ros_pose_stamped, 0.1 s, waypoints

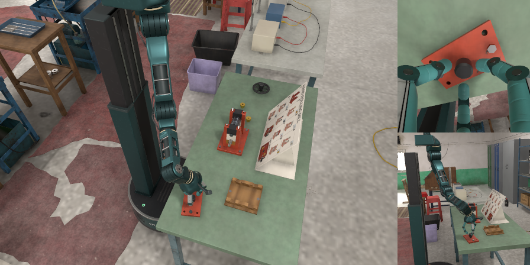R 341 -345 59, 0 0 -100, -74 -67 0, 41, tips 0 -29 152, 25 14 153, -25 14 152. Base. Camera 607 -955 1233, -23 62 -75, 95 32 -2
pose: {position: {x: 0.3411, y: -0.3453, z: 0.0588}, orientation: {x: -0.914, y: 0.405, z: -0.001, w: 0.001}}
gripper: {position: 0.0409}
thumb: {thumb_x: 0.0000, thumb_y: -0.0287, thumb_z: 0.1524}
index: {index_x: 0.0251, index_y: 0.0145, index_z: 0.1526}
middle: {middle_x: -0.0247, middle_y: 0.0143, middle_z: 0.1524}
base: {forward: 0.0000, left: 0.0000, turn_left: 0.000}

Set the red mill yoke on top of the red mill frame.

pose: {position: {x: 0.3404, y: -0.3456, z: 0.0437}, orientation: {x: -0.914, y: 0.405, z: -0.002, w: 0.000}}
gripper: {position: 0.0414}
thumb: {thumb_x: 0.0000, thumb_y: -0.0290, thumb_z: 0.1528}
index: {index_x: 0.0253, index_y: 0.0148, index_z: 0.1527}
middle: {middle_x: -0.0251, middle_y: 0.0142, middle_z: 0.1525}
